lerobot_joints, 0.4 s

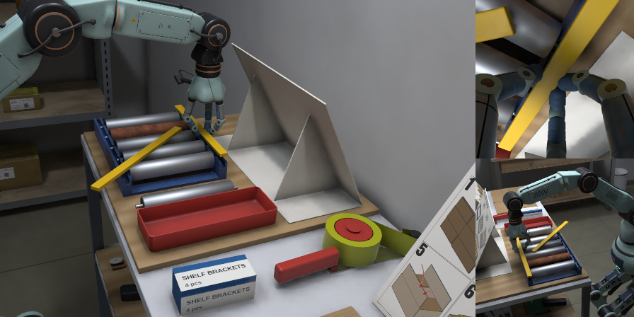R joints -6 35 55 -1 78 6, 603 62 82, 0 1 -100, 100 0 0, 13, tips 0 -21 147, 7 8 143, -8 8 143. Torso joints 151. Base. Camera 182 -938 596, 41 78 -48, 90 -43 7
{"j1.pos": -5.8, "j2.pos": 35.2, "j3.pos": 55.4, "j4.pos": -0.6, "j5.pos": 78.2, "j6.pos": 5.5, "grip.pos": 9, "thumb_x.pos": 0.0, "thumb_y.pos": -21.1, "thumb_z.pos": 147.3, "index_x.pos": 6.8, "index_y.pos": 8.1, "index_z.pos": 143.5, "middle_x.pos": -7.8, "middle_y.pos": 8.0, "middle_z.pos": 143.0, "t1.pos": 151.1, "forward.pos": 0.0, "left.pos": 0.0, "turn_left.pos": 0.0}

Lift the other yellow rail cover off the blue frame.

{"j1.pos": -5.8, "j2.pos": 34.9, "j3.pos": 54.0, "j4.pos": -0.7, "j5.pos": 79.9, "j6.pos": 5.5, "grip.pos": 6, "thumb_x.pos": 0.0, "thumb_y.pos": 7.6, "thumb_z.pos": 131.4, "index_x.pos": -14.1, "index_y.pos": -8.3, "index_z.pos": 125.4, "middle_x.pos": 12.3, "middle_y.pos": -7.3, "middle_z.pos": 125.9, "t1.pos": 151.1, "forward.pos": -0.2, "left.pos": 0.0, "turn_left.pos": 0.0}
